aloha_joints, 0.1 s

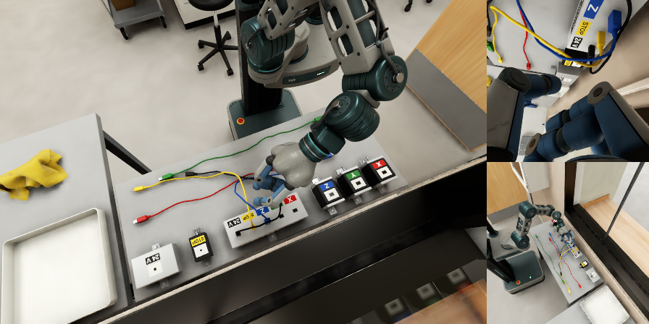R joints 46 -64 22 110 59 33 1, 562 -261 183, 16 -70 -70, 87 -23 43, 27, tips 0 -24 157, -17 0 122, 0 22 158, 23 0 94. Torso joints 518. Base. Camera 692 -316 717, -38 7 -92, 27 96 -4
[0.807, -1.113, 0.389, 1.928, 1.026, 0.581, 0.023, 0.17, 0.000, -0.024, 0.157, -0.017, 0.000, 0.122, 0.000, 0.022, 0.158, 0.023, 0.000, 0.094, 0.518, 0.000, 0.000, 0.000]

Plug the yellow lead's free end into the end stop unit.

[0.858, -1.100, 0.289, 1.928, 1.067, 0.619, 0.233, 0.16, 0.000, -0.023, 0.157, -0.025, 0.000, 0.108, 0.000, 0.022, 0.158, 0.023, 0.000, 0.098, 0.518, 0.000, 0.000, 0.000]
